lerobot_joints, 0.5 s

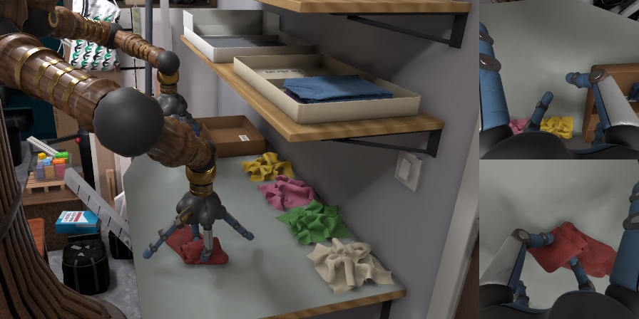R joints 56 85 -125 119 67 -62 -28, 516 -266 826, -1 0 -100, -14 99 0, 43, tips 0 -29 179, 146 0 157, 0 34 179, -143 0 160. L joints 68 77 -107 133 69 -87 22, 479 261 944, 0 -1 -100, -71 71 0, 44, tips 0 31 179, 145 0 159, 0 -32 179, -146 0 157. Torso joints 400. Camera 379 -1275 1552, 21 89 -41, 98 -22 3
{"right_j1.pos": 56.0, "right_j2.pos": 85.2, "right_j3.pos": -125.3, "right_j4.pos": 118.7, "right_j5.pos": 66.9, "right_j6.pos": -62.4, "right_j7.pos": -28.0, "right_grip.pos": 22, "right_thumb_x.pos": 0.0, "right_thumb_y.pos": -28.9, "right_thumb_z.pos": 178.9, "right_index_x.pos": 146.0, "right_index_y.pos": 0.0, "right_index_z.pos": 157.4, "right_middle_x.pos": 0.2, "right_middle_y.pos": 33.5, "right_middle_z.pos": 179.0, "right_ring_x.pos": -142.9, "right_ring_y.pos": 0.0, "right_ring_z.pos": 160.4, "left_j1.pos": 67.9, "left_j2.pos": 76.8, "left_j3.pos": -106.7, "left_j4.pos": 132.6, "left_j5.pos": 69.0, "left_j6.pos": -86.8, "left_j7.pos": 22.1, "left_grip.pos": 22, "left_thumb_x.pos": 0.0, "left_thumb_y.pos": 31.4, "left_thumb_z.pos": 178.9, "left_index_x.pos": 144.8, "left_index_y.pos": 0.0, "left_index_z.pos": 158.7, "left_middle_x.pos": -0.1, "left_middle_y.pos": -31.8, "left_middle_z.pos": 179.0, "left_ring_x.pos": -146.4, "left_ring_y.pos": 0.0, "left_ring_z.pos": 157.0, "t1.pos": 400.2}

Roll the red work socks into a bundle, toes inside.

{"right_j1.pos": 56.0, "right_j2.pos": 85.2, "right_j3.pos": -125.3, "right_j4.pos": 118.7, "right_j5.pos": 66.9, "right_j6.pos": -62.4, "right_j7.pos": -28.0, "right_grip.pos": 13, "right_thumb_x.pos": 0.0, "right_thumb_y.pos": -18.7, "right_thumb_z.pos": 179.2, "right_index_x.pos": 145.5, "right_index_y.pos": 0.0, "right_index_z.pos": 157.6, "right_middle_x.pos": 0.2, "right_middle_y.pos": 23.8, "right_middle_z.pos": 179.2, "right_ring_x.pos": -145.9, "right_ring_y.pos": 0.0, "right_ring_z.pos": 157.5, "left_j1.pos": 67.9, "left_j2.pos": 76.8, "left_j3.pos": -106.7, "left_j4.pos": 132.6, "left_j5.pos": 69.0, "left_j6.pos": -86.8, "left_j7.pos": 22.1, "left_grip.pos": 22, "left_thumb_x.pos": 0.0, "left_thumb_y.pos": 31.4, "left_thumb_z.pos": 179.0, "left_index_x.pos": 146.8, "left_index_y.pos": 0.0, "left_index_z.pos": 157.0, "left_middle_x.pos": -0.1, "left_middle_y.pos": -32.2, "left_middle_z.pos": 178.7, "left_ring_x.pos": -147.0, "left_ring_y.pos": 0.0, "left_ring_z.pos": 157.3, "t1.pos": 400.2}
